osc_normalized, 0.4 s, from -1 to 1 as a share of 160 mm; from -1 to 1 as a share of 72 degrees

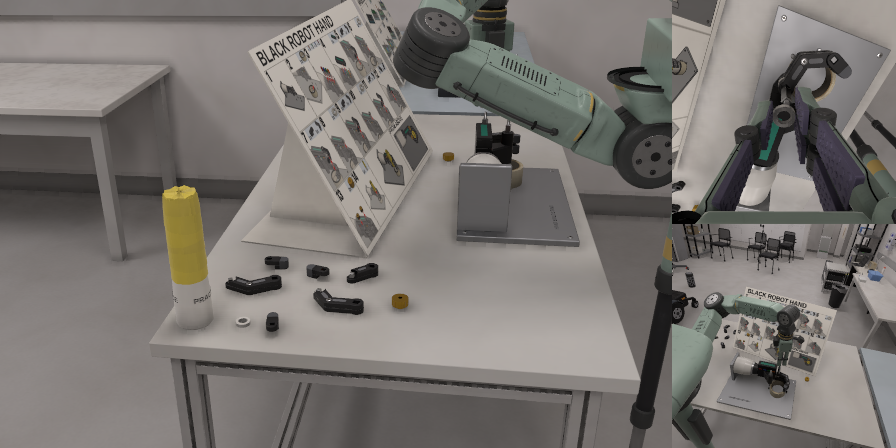R 460 -333 198, 0 0 -100, -95 -31 0, 20. Base. Camera 512 1155 609, 15 -89 -43, -99 -16 -2

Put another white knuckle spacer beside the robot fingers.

[-0.009, -0.015, -0.083, 0.000, 0.000, 0.000, 1.00, 0.000, 0.000, 0.000]
